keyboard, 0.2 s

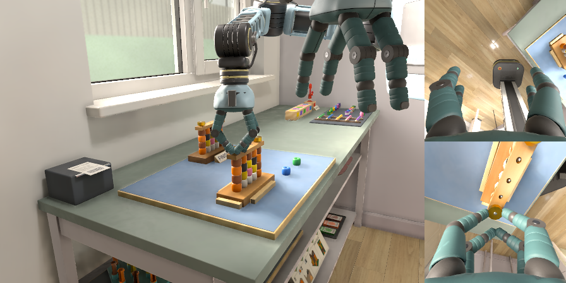R 42 194 665, -1 100 -9, 99 0 -17, 17, tips 18 -17 131, 19 17 131, -19 6 127, -19 -5 127. L 154 48 387, 0 100 0, -23 0 97, 112, tips 19 66 131, 19 -66 131, -19 -66 131, -19 66 131. Base. Camera 337, -1 26 97, 100 4 0

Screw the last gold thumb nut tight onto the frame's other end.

R> e2 x15
